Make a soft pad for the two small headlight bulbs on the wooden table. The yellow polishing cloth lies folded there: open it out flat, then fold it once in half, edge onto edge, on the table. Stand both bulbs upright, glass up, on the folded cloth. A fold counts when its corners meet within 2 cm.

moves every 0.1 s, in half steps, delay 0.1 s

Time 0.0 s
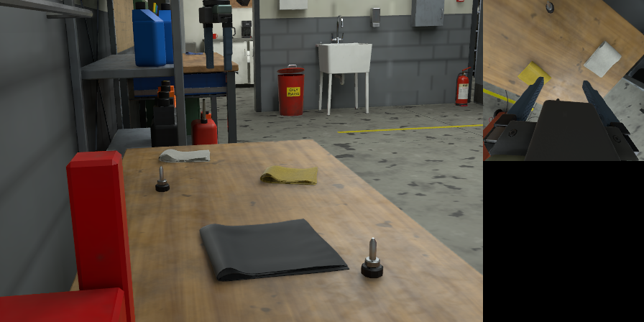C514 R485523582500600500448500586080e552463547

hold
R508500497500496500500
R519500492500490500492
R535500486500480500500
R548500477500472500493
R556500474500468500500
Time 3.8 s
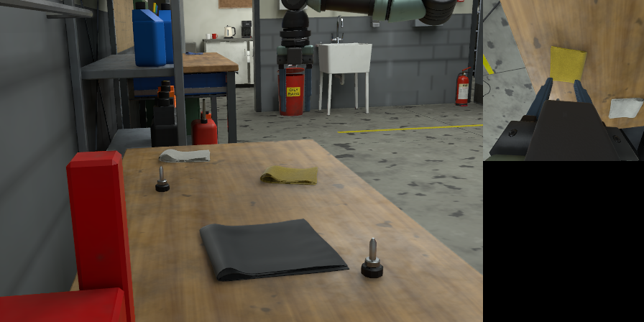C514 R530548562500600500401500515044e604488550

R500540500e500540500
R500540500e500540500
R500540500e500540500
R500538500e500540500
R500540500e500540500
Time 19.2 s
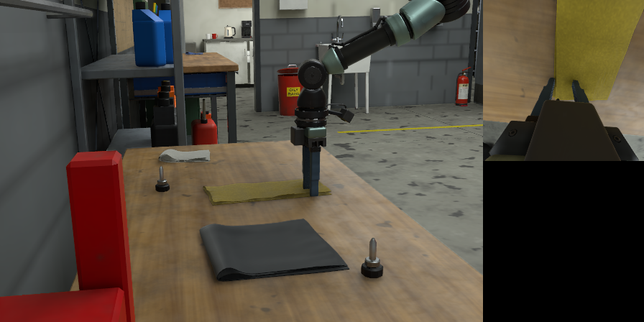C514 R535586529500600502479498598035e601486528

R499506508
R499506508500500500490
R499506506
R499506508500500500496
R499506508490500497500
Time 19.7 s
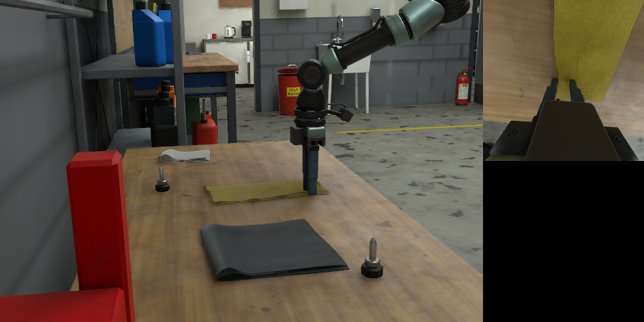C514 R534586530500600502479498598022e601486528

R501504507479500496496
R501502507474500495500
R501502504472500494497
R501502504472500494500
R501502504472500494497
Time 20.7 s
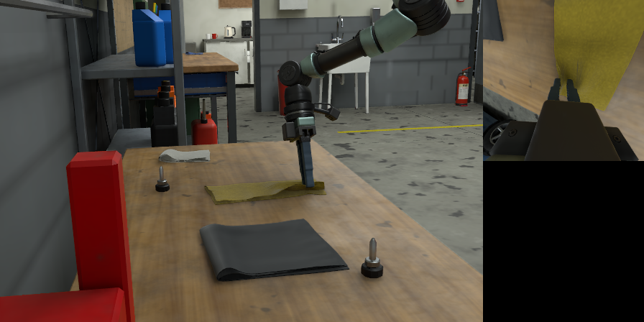C514 R534585532508592462481539590009e591492528

R499512508
R501514507
R501512507
R500500510
R500488513506500501500
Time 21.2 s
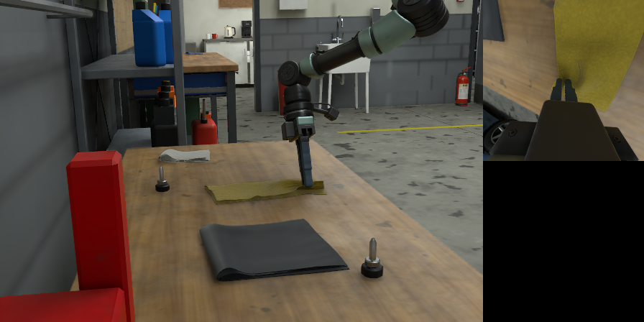C514 R534584533507592461481540590006e590493528

R500472513506500501500
R497456515506500501495
R498460514
R499472511
hold
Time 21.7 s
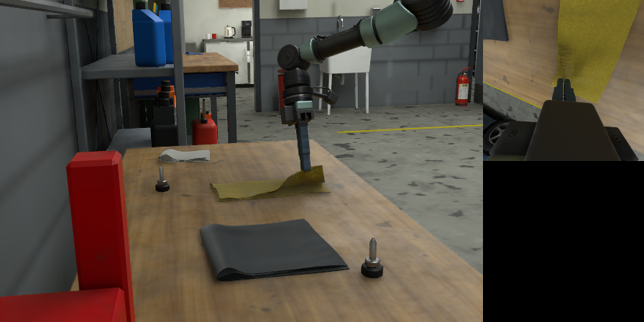C514 R533576537507593465481536591002e592490527

R500496503
hold
R500500500501500502500
hold
hold
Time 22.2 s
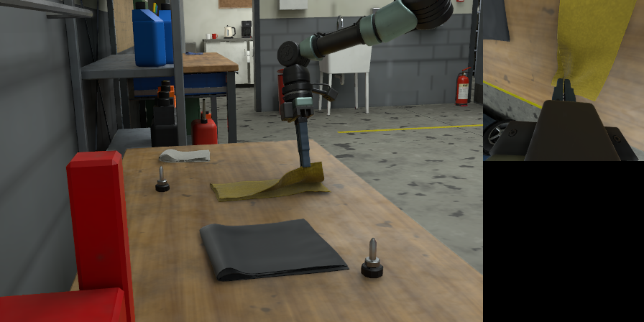C514 R533575537507594465481535592002e592489527

hold
R500486513502506499500e495488494
R500470526503512500500
R499458541503512500500
R497456555
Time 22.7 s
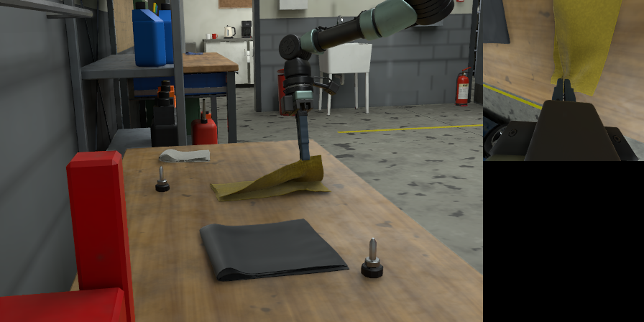C514 R533570541504594466486534593002e592487526

R496462566500502497500
R494472573
R491486576498500497500e429532507
R494502576493500498500e404522507
R495516575490500500500e387518515
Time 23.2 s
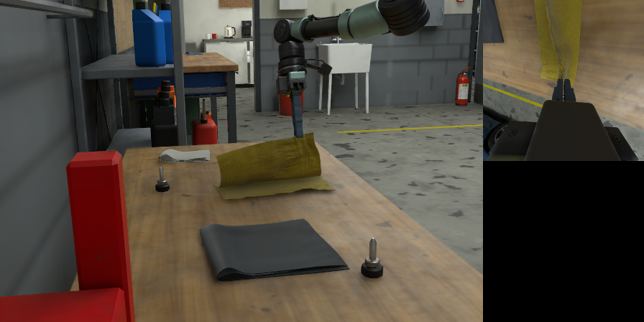C514 R531562560505594465488535593002e580492527

R493528569488500501500e384520527
R494542561487500500500e390522541
R495552555489500499500e398522552
R497560548489500499500e409520556
R497562538489500499500e422516556
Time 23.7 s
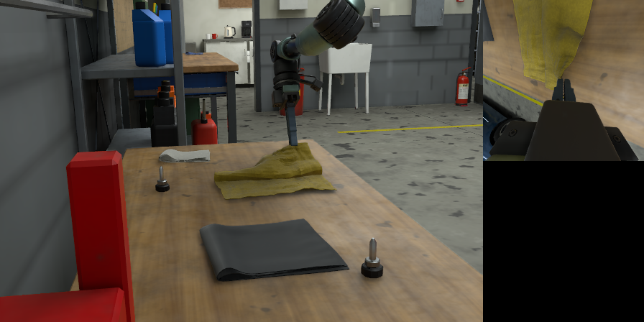C514 R530573578506588454488547588002e550498535

R497552525492502499500e442510546
R500538516494502499514e469512532
R501518507e490508513
R499502506500500500516
R497486515
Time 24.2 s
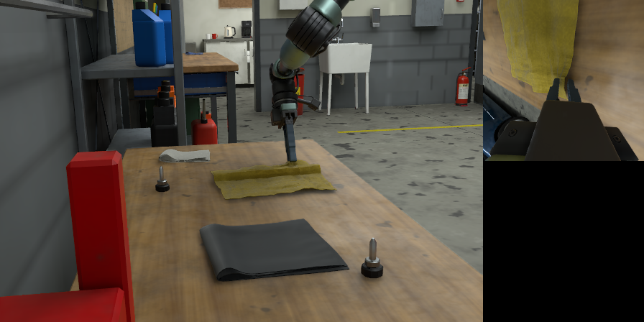C514 R530583583506585448489552585022e536502546

R495474526503500500506e480492510
R496464524508500501500e474470500
R495458514517498502504e486452478
R492454493524496504500e519442447
R485458471528492506500e555436424
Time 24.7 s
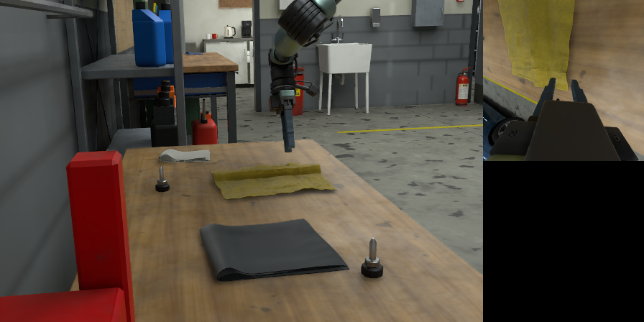C514 R528575588505590456488544589032e532496546

R471476444528482506500
R460492422523474507500
R454500412521472507500
R453502410519472508503
R453504410519472508500e575470472
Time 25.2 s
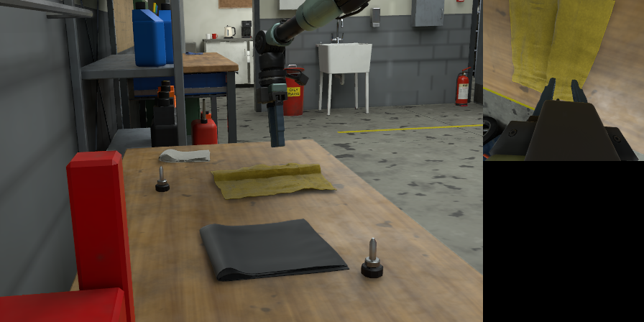C514 R519570569505598479467521592032e554481527

R453504410519474508500
R452502413520474510500
R455500416519474508500
R464500434515480506500
R476502456509486505500
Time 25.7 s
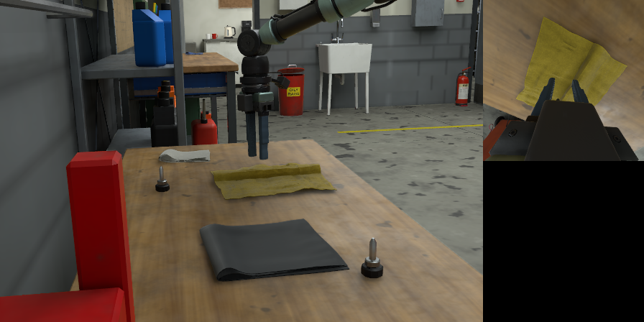C514 R506571545501600498444502583035e570477522

R488502479
hold
R500500503500500500500
R501500502
R500500503500502500503
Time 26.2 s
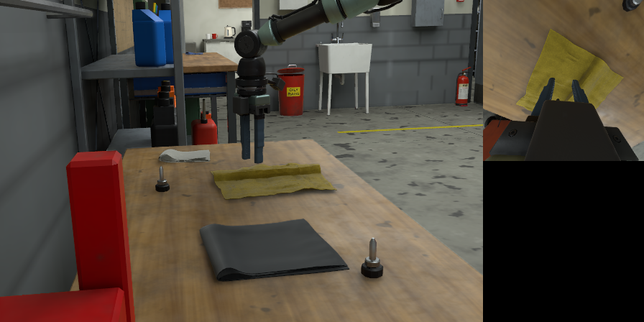C514 R504571541499600502440498580035e572478522

R499504511500508500500
R496508524500516500505e483496501
R494510538499526498500
R493512546497534500505
R492516552498536501500
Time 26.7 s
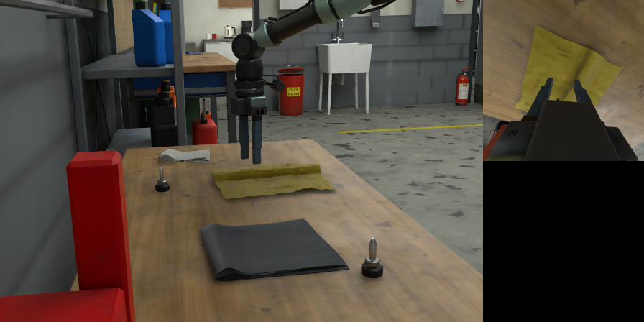C514 R503573547500600501453499588048e568478523

R492518552500536500500
R494524541499530498500
R495532529499520498500
R498542517500510500500
R499546506501502502503
